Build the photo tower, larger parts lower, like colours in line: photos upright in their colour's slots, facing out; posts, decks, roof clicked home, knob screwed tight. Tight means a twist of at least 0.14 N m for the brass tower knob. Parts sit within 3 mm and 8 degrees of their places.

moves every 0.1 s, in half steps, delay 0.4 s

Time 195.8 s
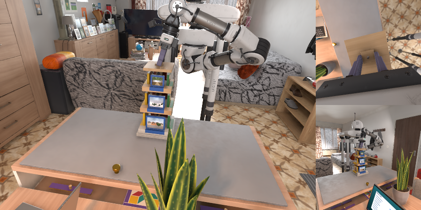C527 R503553457473596505516500599040e601535448

R500472500
R495458485502494499500
R486452458505482497500
R475468425508466494491
R467494400513454489500
R460522390514446489500e450476484
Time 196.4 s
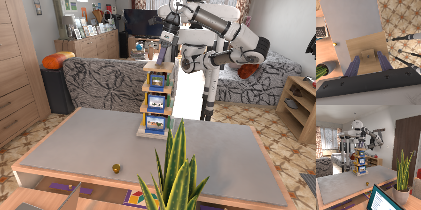C527 R504550457473596505516500599052e601534448

R458544391514442487500e440504464
R457562398511440486500e442512464
R457576407509440487500e447512468
R458586414507440488500e446530462
R457594421505440488500e445540460
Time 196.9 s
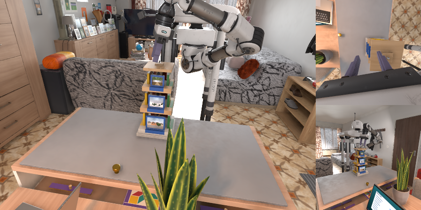C527 R496545438478597506485491598043e591525447

R458600427505440488500
R458604432504442489500
R458604436502442490500
R459608438500442491500
R459608438500440491500
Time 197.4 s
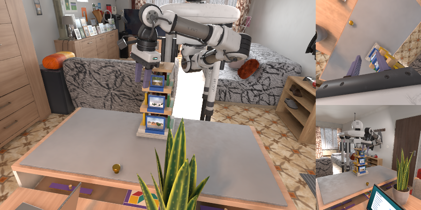C527 R485564414487599506435487575043e576531437

R458608436498440492500
R460604435497440493500
R462604436497440493500
R468596447497448493500
R478584464496460495500
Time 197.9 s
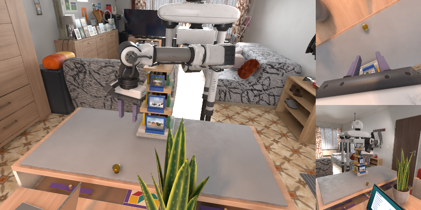C527 R474591397494600504405493532043e561539431

R489564481495474498500
R497546495497488499500
R498528501
R500514500
hold
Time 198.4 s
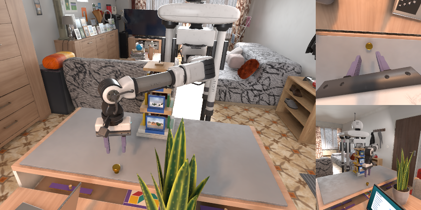C527 R465615382499600501401499485043e544550428

hold
hold
R498514501
R497528504
R497540504501500502500
R498544501
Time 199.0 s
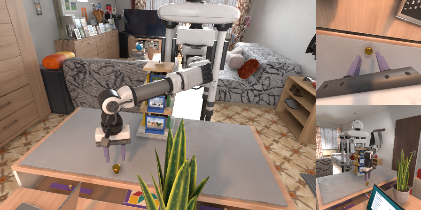C527 R465622381499600499402499479043e543553427

R500540500
R498532501
R500522500
R500514500500500500460
R500506500500500500460
